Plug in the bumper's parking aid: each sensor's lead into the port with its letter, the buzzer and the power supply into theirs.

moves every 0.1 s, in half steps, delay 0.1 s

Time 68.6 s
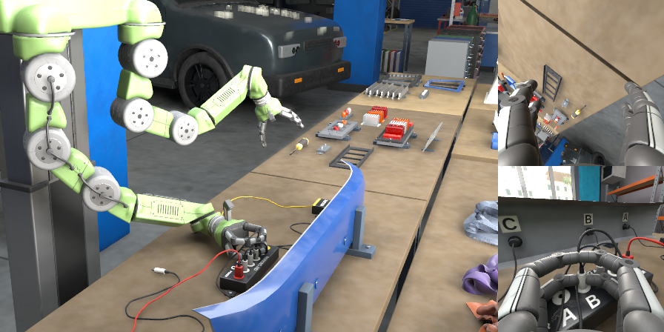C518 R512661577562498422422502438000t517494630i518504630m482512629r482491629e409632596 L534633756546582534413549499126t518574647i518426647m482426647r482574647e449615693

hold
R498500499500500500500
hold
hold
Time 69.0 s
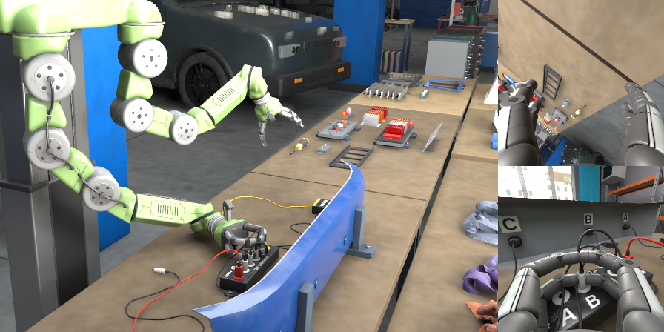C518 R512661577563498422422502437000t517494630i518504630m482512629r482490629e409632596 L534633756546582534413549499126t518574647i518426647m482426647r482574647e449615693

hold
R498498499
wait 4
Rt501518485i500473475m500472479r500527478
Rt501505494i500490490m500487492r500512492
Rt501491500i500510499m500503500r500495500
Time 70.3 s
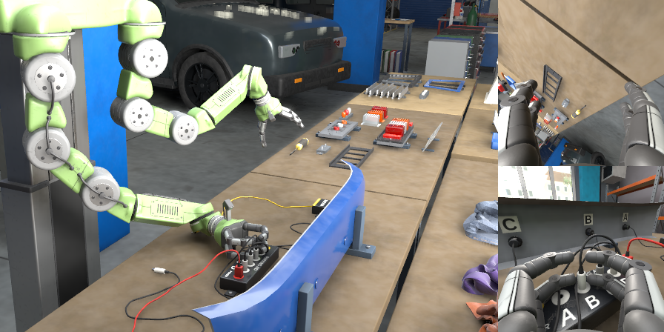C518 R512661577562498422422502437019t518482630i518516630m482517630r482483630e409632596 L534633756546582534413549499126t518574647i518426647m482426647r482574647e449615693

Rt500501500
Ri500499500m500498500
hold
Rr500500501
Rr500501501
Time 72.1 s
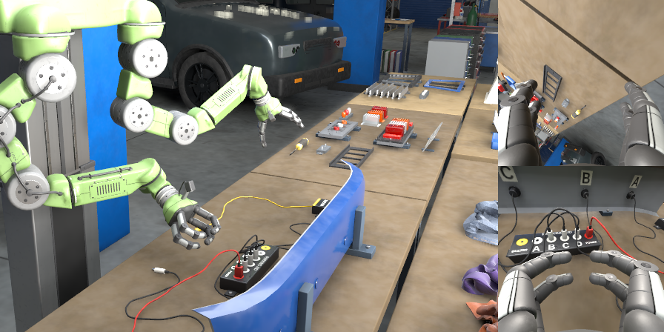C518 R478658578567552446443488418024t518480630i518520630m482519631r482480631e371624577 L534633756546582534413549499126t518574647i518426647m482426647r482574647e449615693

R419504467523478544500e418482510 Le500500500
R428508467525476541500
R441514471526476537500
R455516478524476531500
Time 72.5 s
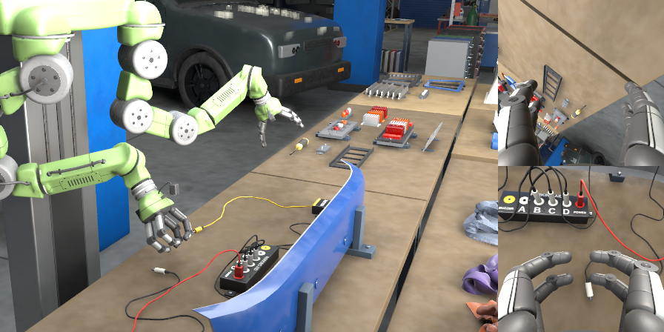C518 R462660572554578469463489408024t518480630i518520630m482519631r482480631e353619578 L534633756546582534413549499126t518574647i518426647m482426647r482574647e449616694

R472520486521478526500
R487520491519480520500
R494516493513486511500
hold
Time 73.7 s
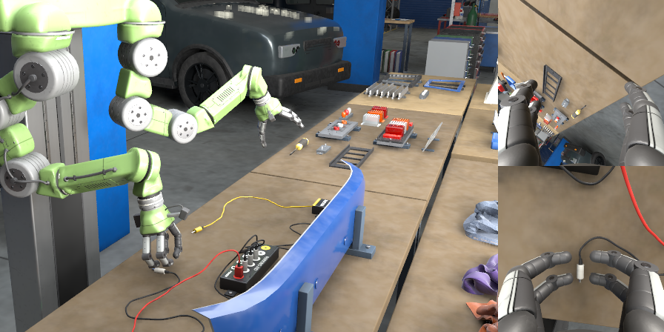C518 R456670570520598495476500403024t518480630i518520630m482519631r482480631e367621589 L534633756546582534413549499126t518574647i518426647m482426647r482574647e449614693

R500520500507504529500
R500520500506504525500
R500524498
R498528499
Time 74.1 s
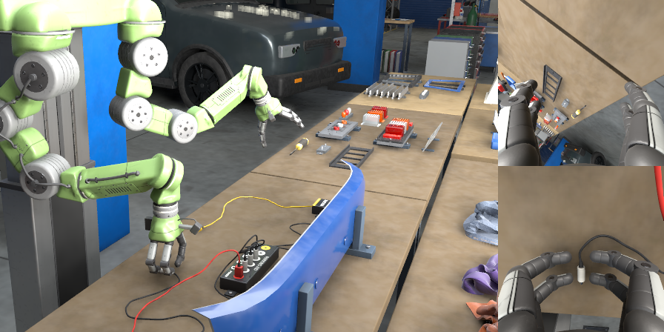C518 R457675571500600499473500404024t518480630i518520630m482519631r482480631e380621586 L534633756546582534413549499126t518574647i518426647m482426647r482574647e449614693

R496518499502500500500
hold
R498500500500500500500
Rt500502500i500497500m500497500r500503500
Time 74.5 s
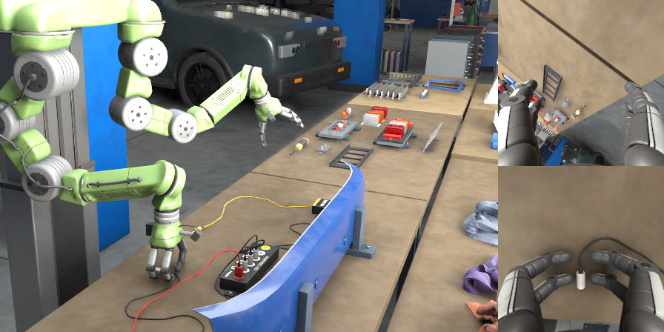C518 R456678570500600500473500404024t518480630i518520630m482519631r482480631e381622586 L534633756546582534413549499126t518574647i518426647m482426647r482574647e449614693

Rt500504500i500495500m500495500r500505500
R498500499t500504500m500495500r500505500
Rt500504500i500495500m500495500r500505500
Rt500503500i500495500m500495500r500505500
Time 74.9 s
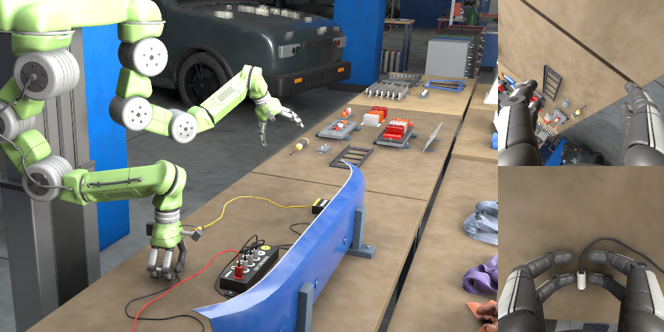C518 R457678571500600500473500404016t518484630i518515630m482515631r482485631e382622586 L534633756546582534413549499126t518574647i518426647m482426647r482574647e449614693

Rt500503500i500495500m500495500r500505500
Rt500503500i500495500m500499500r500501500
Rt500504500i500495500m500500499r500500499
Rt500504500i500495500
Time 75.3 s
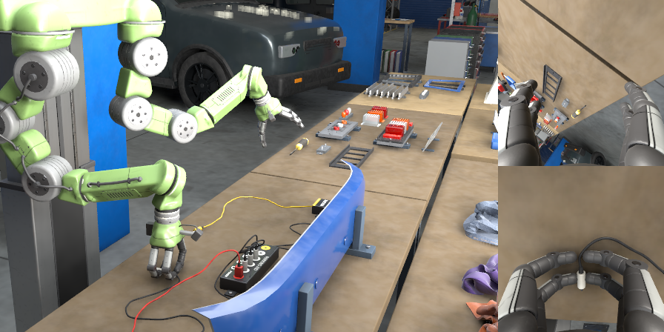C518 R457678571500600500473500404006t518488630i518510630m482513631r482487631e382622586 L534633756546582534413549499126t518574647i518426647m482426647r482574647e449614693

Rt500504500i500495500
Rt500504500i500495500
Rt500504500i500495500
Rt500505499i500494499
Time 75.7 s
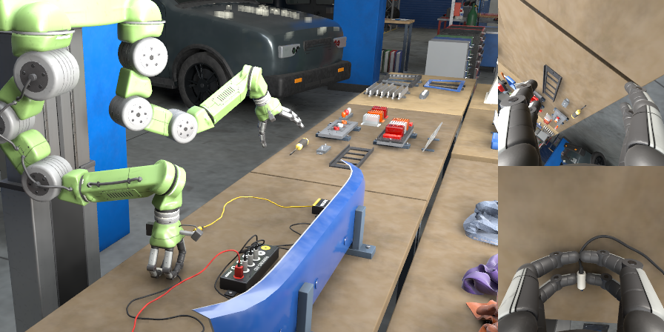C518 R457678571500600500473500404000t518491631i518506631m482514631r482487630e382622586 L534633756546582534413549499126t518574647i518426647m482426647r482574647e449614693

Rt500504497i500493495m500493497r500506497
Rt500514489i500479483m500479487r500521487
Rt500522481i500469470m500469475r500531475
Rt501524478i500466465m500467470r500533471
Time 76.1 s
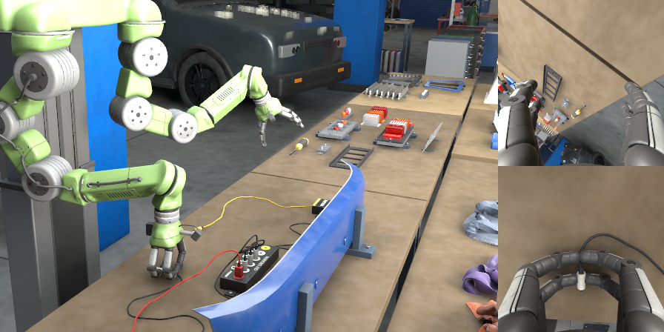C518 R457678571500600500473500404000t518492631i518506631m482511630r482489629e381622586 L534633756546582534413549499126t518574647i518426647m482426647r482574647e449614693

Rt501523479m500468471r500532472
Ri500466466m500468472r500531473
Rt499523480i500467467m500468473
hold
R498496499
R500482500498500499500
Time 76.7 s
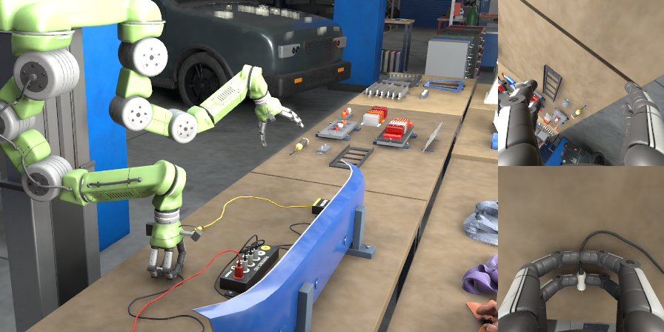C518 R457678571500600500473500404000t519493630i518505630m482511629r482489628e382622586 L534633756546582534413549499126t518574647i518426647m482426647r482574647e449614693

R503464503495502495500r500532473
R508452508486508487500i500466466
R512450514476512479500
R522448521468516471500
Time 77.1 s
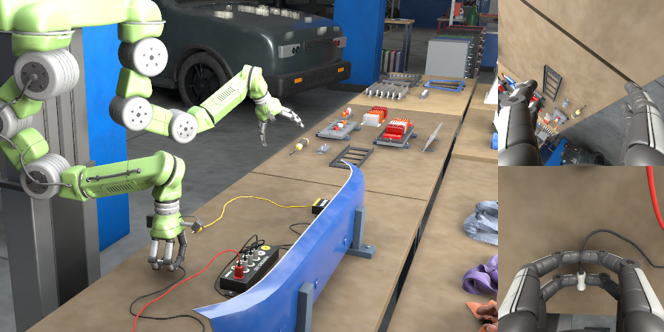C518 R458672571504600495471496405000t519493630i518505630m482511629r482489629e380621586 L534633756546582534413549499126t518574647i518426647m482426647r482574647e449614693

R534448529467518465500t500523479
R546452534466518461500
R555460538467516459500
R564468540468514454500
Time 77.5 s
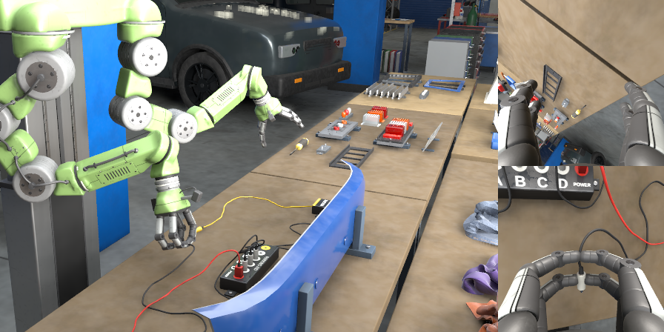C518 R465661576525592469456482412000t519493630i518505630m482511629r482489629e376622584 L534633756546582534413549499126t518574647i518426647m482426647r482574647e449614693

R566474539468514454500
R567480539469514452500
R570486534469512452500
R571492530469510452500
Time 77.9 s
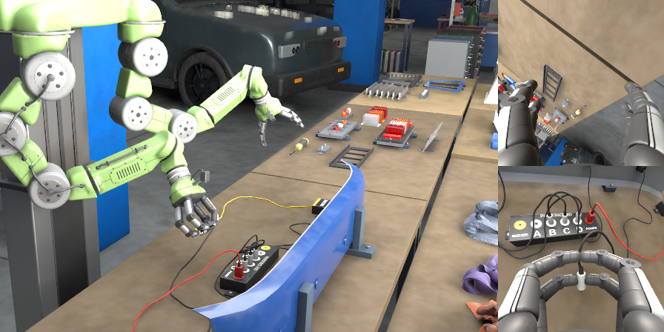C518 R480655584548569446441480422000t519493630i518505630m482511629r482489629e383626584 L534633756546582534413549499126t518574647i518426647m482426647r482574647e449614693

R572496525471510452500
R571500519471510450500
R569504512471510452500
R563508503472508455500
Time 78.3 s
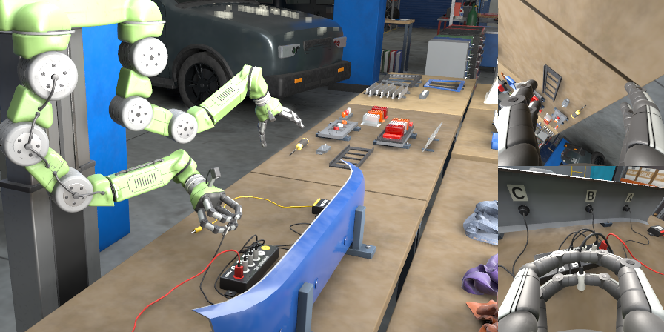C518 R497653590561535429428486431000t519493630i518505631m482511629r482489629e395631591 L534633756546582534413549499126t518574647i518426647m482426647r482574647e449614693

R556510494476506461500
R548512486482504468500
R540512480486502477500
R532512473493502487500
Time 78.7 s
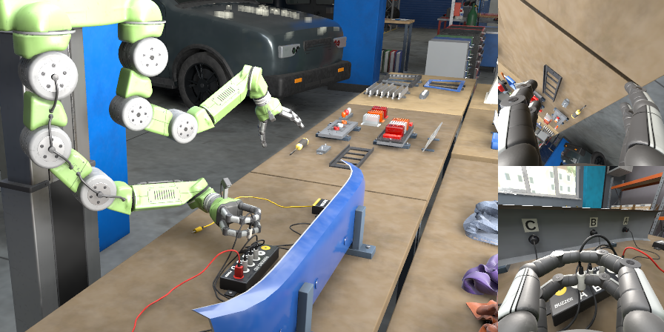C518 R510653590563503422423496437000t519493630i518505631m482511629r482489629e407632598 L534633756546582534413549499126t518574647i518426647m482426647r482574647e449614693

R524510473
R512504483
hold
hold
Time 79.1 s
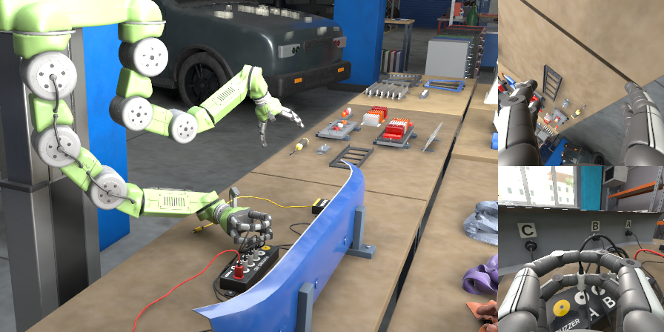C518 R516655585562497422422499438000t519493630i518505631m482511629r482489629e412632599 L534633756546582534413549499126t518574647i518426647m482426647r482574647e449614693

hold
hold
hold
R498506499
R498512499
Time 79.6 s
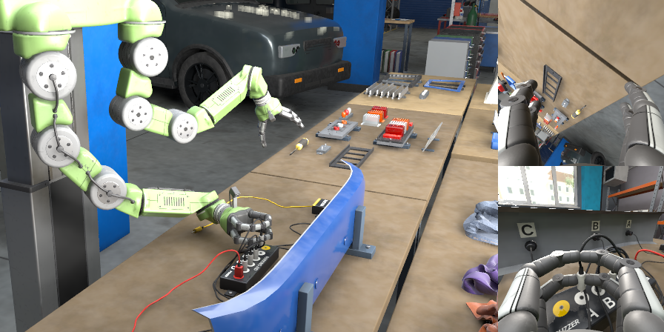C518 R516655585562497422422499438000t519493630i518505631m482511629r482489629e412632599 L534633756546582534413549499126t518574647i518426647m482426647r482574647e449614693

R498512499
R498508499
R495504495
R492500492
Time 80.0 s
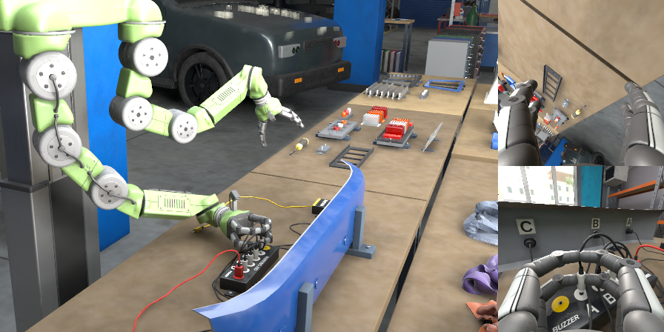C518 R516658585562497422422499438000t519493630i518505631m482511629r482489629e413632600 L534633756546582534413549499126t518574647i518426647m482426647r482574647e449614693

R489498490
R492498492
R495498497
R501496504
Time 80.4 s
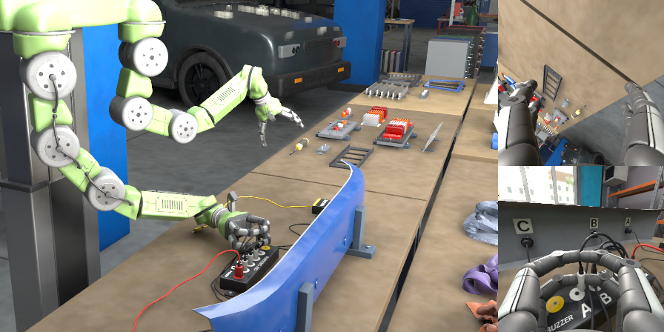C518 R514658584562498422422499438000t519493630i518505631m482511629r482489629e411632598 L534633756546582534413549499126t518574647i518426647m482426647r482574647e449614693

R506496507
R506496507
hold
R499498502
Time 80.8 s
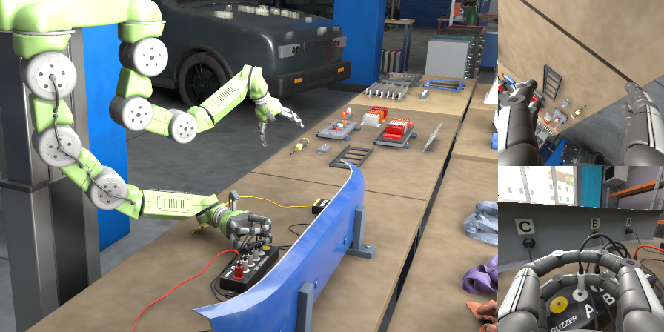C518 R515658585562497422422499438000t519493630i518505631m482511629r482489629e413632599 L534633756546582534413549499126t518574647i518426647m482426647r482574647e449614693

hold
R498498499
hold
hold
R498500500
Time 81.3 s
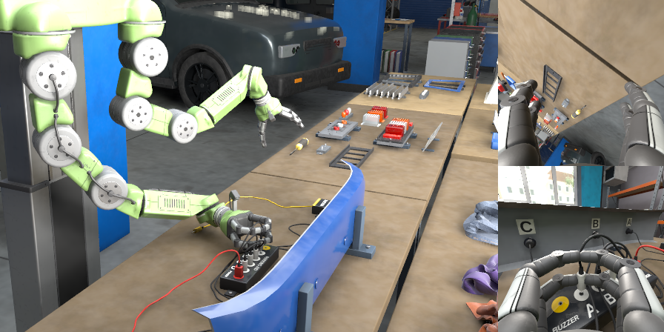C518 R516658585562498422422499438000t519493630i518505631m482511629r482489629e413632600 L534633756546582534413549499126t518574647i518426647m482426647r482574647e449614693

R496504501
R496508501
R498510499
R498510499
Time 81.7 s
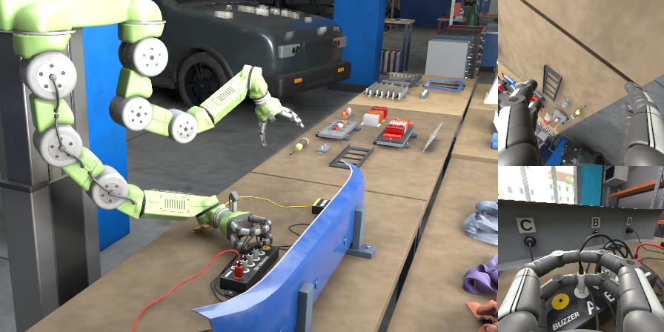C518 R515659585562497422422499438000t519493630i518505631m482511629r482489629e413632600 L534633756546582534413549499126t518574647i518426647m482426647r482574647e449614693

R498512499
R495516497
R495520497
R497524497
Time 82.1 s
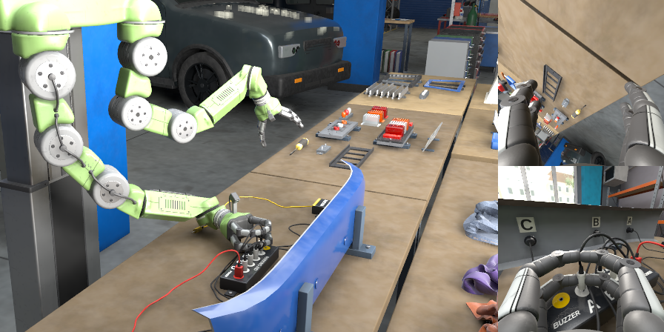C518 R515660585562497422422499438000t519493630i518505631m482511629r482490629e414632600 L534633756546582534413549499126t518574647i518426647m482426647r482574647e449614693

R497524497m500468472
R495528497
R495528497
R500500498
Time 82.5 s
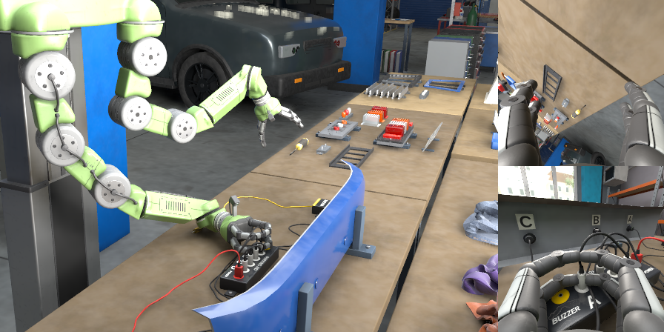C518 R516661585563497422422499437000t519493630i518505631m482511629r482490629e415632601 L534633756546582534413549499126t518574647i518426647m482426647r482574647e449614693

R498500499
hold
hold
hold
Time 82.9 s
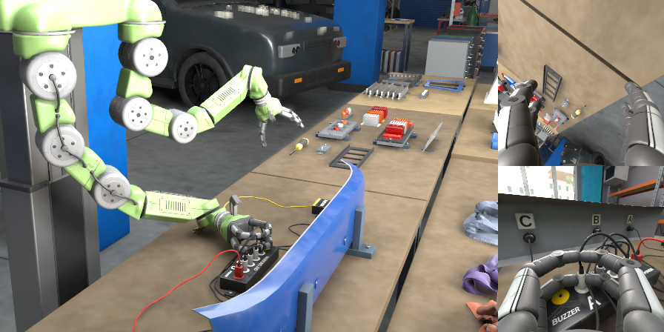C518 R516661585562498422422498438000t519493630i518505631m482511629r482490629e414632600 L534633756546582534413549499126t518574647i518426647m482426647r482574647e449614693

hold
R498498499
hold
hold
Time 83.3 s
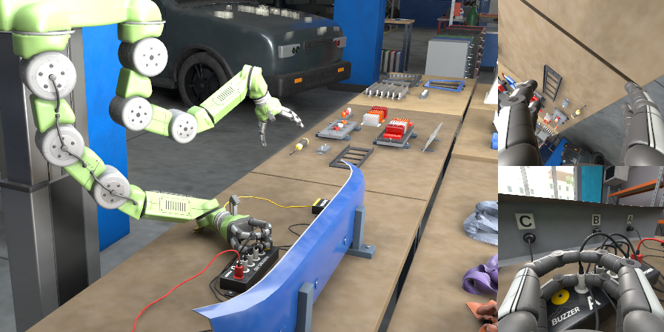C518 R516661585562498422422498438000t519493630i518505631m482511629r482490629e414632600 L534633756546582534413549499126t518574647i518426647m482426647r482574647e449614693

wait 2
Rt499518484i500472474m500473479r500526479
Rt499503494i500491491m500489493r500510493
Rt500490500i500510499m500505501r500494501
Rt500487500i500515500m500509501r500491501
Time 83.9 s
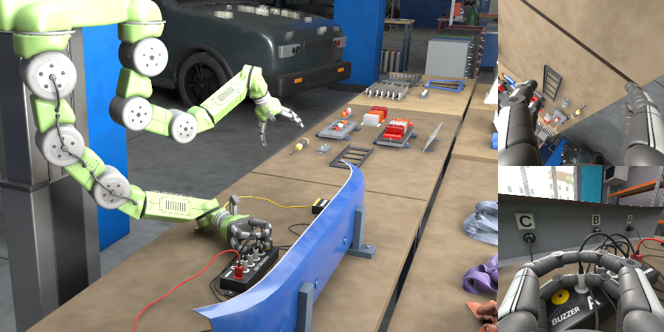C518 R516661585562498422422499438000t518492629i518505630m482512629r482489629e414632600 L534633756546582534413549499126t518574647i518426647m482426647r482574647e449614693

Rt500487502i500517501m500510501r500490501
Rt500493501i500510501m500508501r500493501
R498500499t500499501i500503501m500502501r500498501
hold
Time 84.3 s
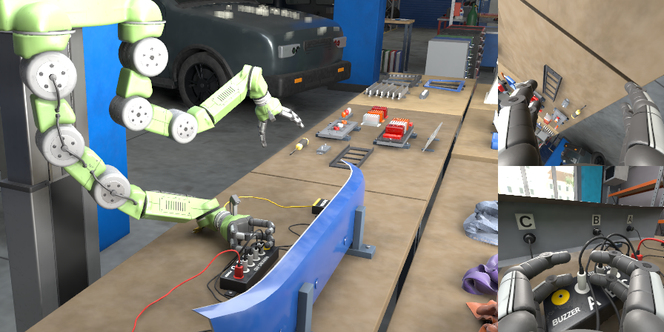C518 R516661585562498422422499438026t518479630i518521630m482521630r482480630e414632600 L534633756546582534413549499126t518574647i518426647m482426647r482574647e449614693

hold
R483498515500500502500i500499500m500499500
R470498530503498505500
R461494541502494508500
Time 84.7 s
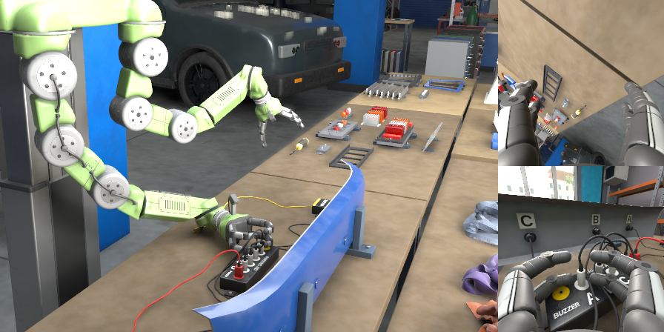C518 R514661587563499422422498437024t518480631i518520631m482520631r482480631e414632601 L534633756546582534413549499126t518574647i518426647m482426647r482574647e449614693

R458492546499490513500
R457490544497482519500
R459490541495474528500
R456492546494466534500
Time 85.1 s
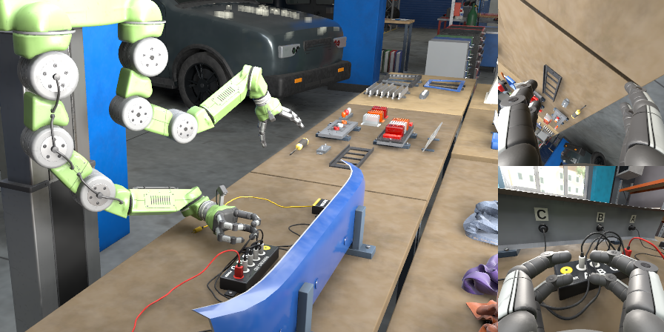C518 R506660597570506429430488430024t518480631i518520631m482520631r482480631e404633598 L534633756546582534413549499126t518574647i518426647m482426647r482574647e449614693

R450490554493462539500
R446490557493462539500
R447490559493460539500
R449492558493458539500
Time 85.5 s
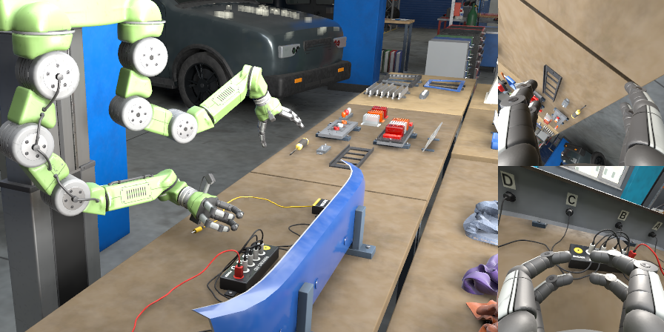C518 R496659609582525449457469415024t518480631i518520631m482520631r482480631e391633589 L534633756546582534413549499126t518574647i518426647m482426647r482574647e449614693

R448494556493458539500
R450496556495458538500
R453498553496458540500 L498498499
R455498550496458540500
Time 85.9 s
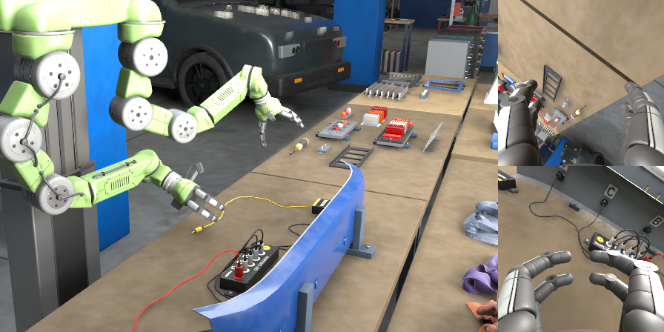C518 R485658622584548474496458409024t518480631i518520631m482520631r482480631e383629581 L534633756546582534413549499126t518574647i518426647m482426647r482574647e449614693

R458500548495456538500
R462504545497456538500
R467508539497456538500
R471510532497456536500
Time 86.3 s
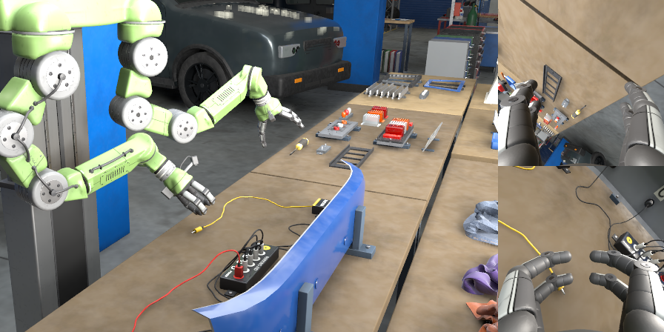C518 R476659633572569497536459416024t518480631i518520631m482520631r482480631e380625578 L534633756546582534413549499126t518574647i518426647m482426647r482574647e449614693

R476512527499454535500
R482514519500456533500
R489514513499460529500
R494514508500468525500
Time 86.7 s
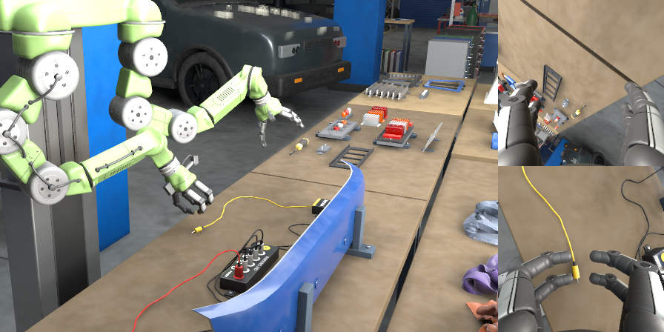C518 R471662639551585516569471434024t518480631i518520631m482520631r482480631e381622580 L534633756546582534413549499126t518574647i518426647m482426647r482574647e449614693

R497512503501474518500
R498506499500484510500
hold
hold
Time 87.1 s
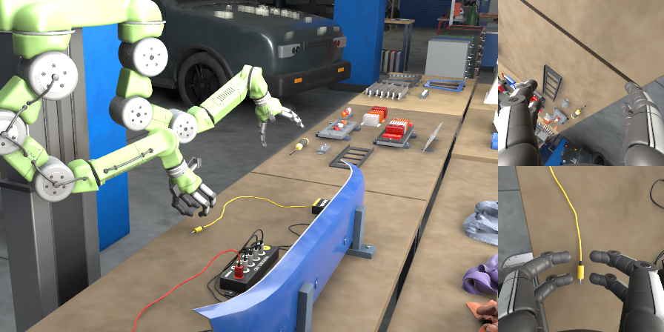C518 R471665640538590523582479446024t518480631i518520631m482520631r482480631e384621583 L534633756546582534413549499126t518574647i518426647m482426647r482574647e449614693

hold
R501510498494502510500
R505520497489504521500
R510522498485506529500
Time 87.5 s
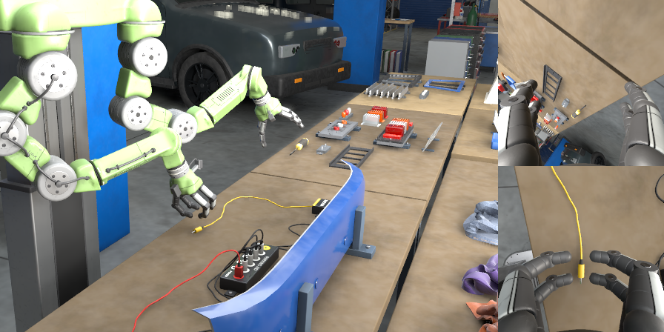C518 R471666640533592520582482446024t518480631i518520631m482520631r482480631e385621584 L534633756546582534413549499126t518574647i518426647m482426647r482574647e449614693

R508524498483508531500
R506522499483508529500
R503520497483506529500
R501520498486506526500
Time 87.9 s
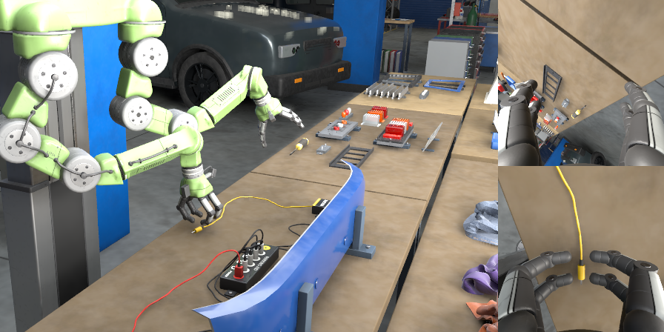C518 R472672639513599507582493443024t518480631i518520631m482520631r482480631e398618592 L534633756546582534413549499126t518574647i518426647m482426647r482574647e449614693

R501520498489504521500
R500524498493502512500
R500526498
R498518499
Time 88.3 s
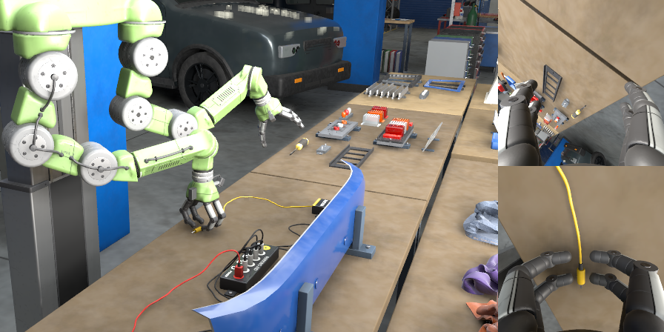C518 R473677639500600500581500441024t518480631i518520631m482520631r482480631e407616598 L534633756546582534413549499126t518574647i518426647m482426647r482574647e449614693

hold
hold
Rt500502500i500497500m500497500r500503500
Rt500504500i500495500m500495500r500505500
Ri500495500m500495500
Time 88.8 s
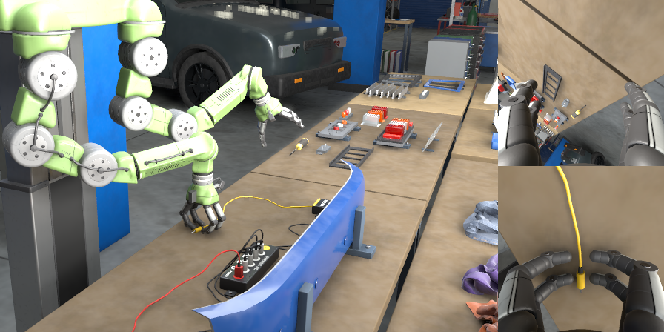C518 R473678639500600500581500441023t518481631i518519631m482519631r482481631e407616598 L534633756546582534413549499126t518574647i518426647m482426647r482574647e449614693

Rt500504500i500495500m500495500r500505500
Rt500503500i500495500m500495500r500505500
Rt500503500i500495500m500495500r500505500
Rt500503500i500495500m500499500r500500501
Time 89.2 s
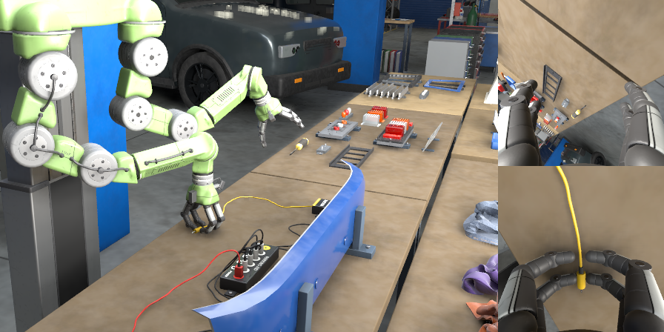C518 R473678639500600500581500441012t518486630i518513630m482513631r482486630e407616598 L534633756546582534413549499126t518574647i518426647m482426647r482574647e449614693

Rt500504500i500495500m500501500r500499500
Rt500504500i500495500
Rt500504500i500495500
Rt500504500i500495500
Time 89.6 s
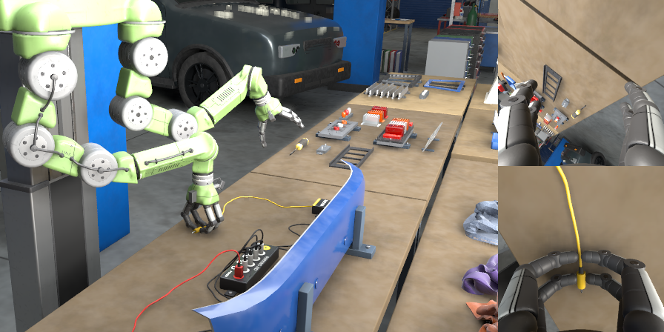C518 R473678639500600500581500441002t518490630i518507631m482513631r482486631e407616598 L534633756546582534413549499126t518574647i518426647m482426647r482574647e449614693

Rt500504500i500495500
Rt500505500i500494500
Rt500505496i500492495m500492496r500508496
Rt500514489i500478483m500478486r500522486
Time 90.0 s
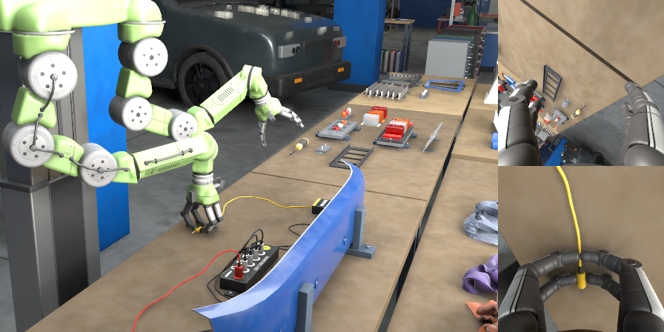C518 R473678639500600500581500441000t519492632i518506632m482514631r482486631e407616598 L534633756546582534413549499126t518574647i518426647m482426647r482574647e449614693

Rt500522480i500468468m500468474r500532474
Rt500524479i500466465m500468471r500533471
Rt500523480i500467466
Rm500468472r500532472
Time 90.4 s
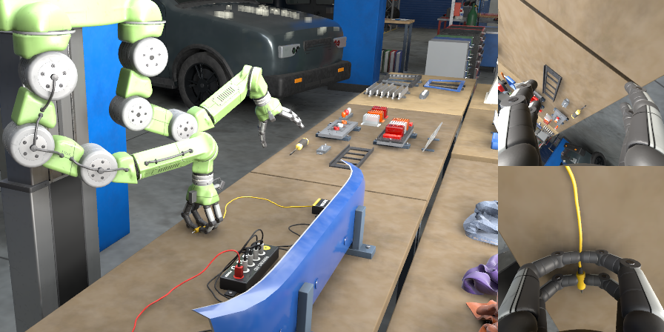C518 R473678639500600500581500441000t519493630i518505630m482510629r482489629e407617598 L534633756546582534413549499126t518574647i518426647m482426647r482574647e449614693

hold
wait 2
R498482499500502498500
R499464496500506494500
R503454495499516482500i500467467
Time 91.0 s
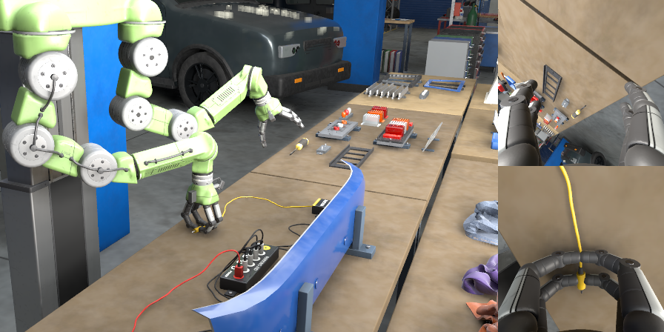C518 R472677639501600500581499441000t519494629i518504630m482510629r482489629e407616598 L534633756546582534413549499126t518574647i518426647m482426647r482574647e449614693

R504456491497528472500
R509456487495536464500
R514454482496540460500
R521456476498540457500
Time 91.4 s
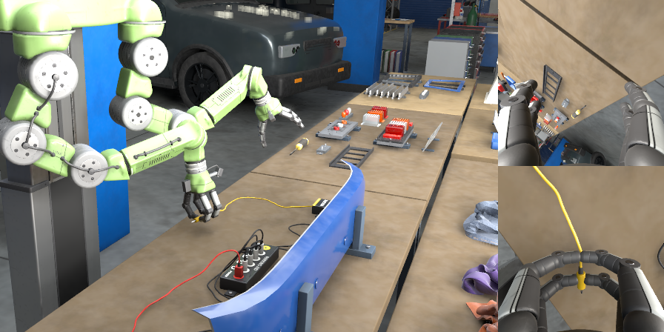C518 R475668637519598496567485428000t519494630i518505630m482510629r482489629e400617595 L534633756546582534413549499126t518574647i518426647m482426647r482574647e449614693

R524460473497540455500
R530466470497540453500
R533470467499540453500
R536476464499540453500
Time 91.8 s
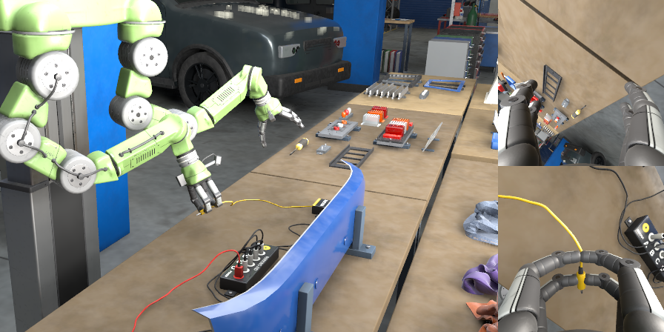C518 R481659631546587485535466413000t519494630i518505630m482510629r482489629e394619592 L534633756546582534413549499126t518574647i518426647m482426647r482574647e449614693

R536480462499538453500
R539484459498538451500
R541486459498538451500
R541492459498536451500
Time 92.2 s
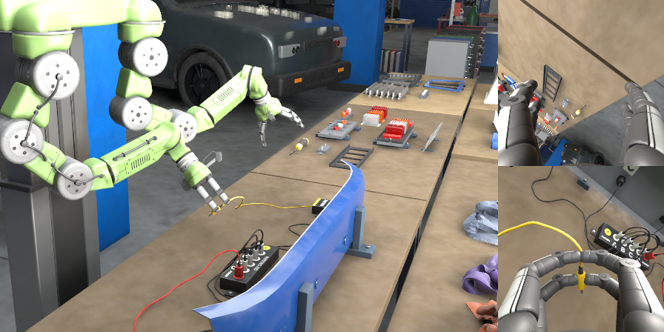C518 R489655624565570470501460408000t519494630i518505630m482510629r482489629e392623591 L534633756546582534413549499126t518574647i518426647m482426647r482574647e449614693

R541494459498536449500
R543498456498536449500
R545500456498534449500
R544504454498534449500
